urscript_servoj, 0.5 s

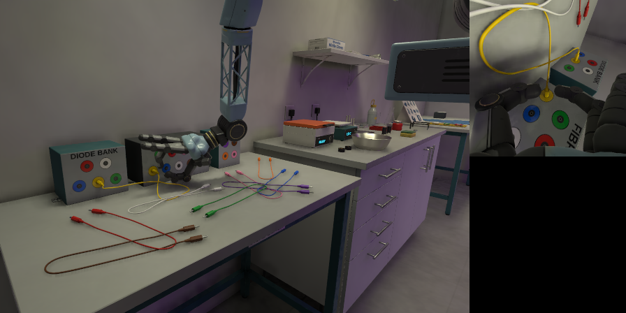R joints -10 70 -16 98 -60 -63 6, 824 171 58, 48 71 -52, 6 57 82, 22, tips 0 -24 158, 30 124 158, 0 22 160, -30 125 157. Torso joints 711. Camera 67 702 330, 62 -74 -24, -76 -65 2
servoj([-0.1772, 1.2301, -0.2706, 1.7031, -1.0421, -1.1070, 0.0980])
rq_move(218)
set_thumb([0.000, -0.024, 0.158])
set_index([0.030, 0.124, 0.158])
set_middle([0.000, 0.022, 0.160])
set_ring([-0.030, 0.125, 0.157])
set_torso([0.711])

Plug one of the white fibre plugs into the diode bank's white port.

servoj([-0.2332, 1.1057, -0.2829, 1.9981, -0.8415, -1.0852, -0.0623])
rq_move(217)
set_thumb([0.000, -0.025, 0.158])
set_index([0.030, 0.125, 0.157])
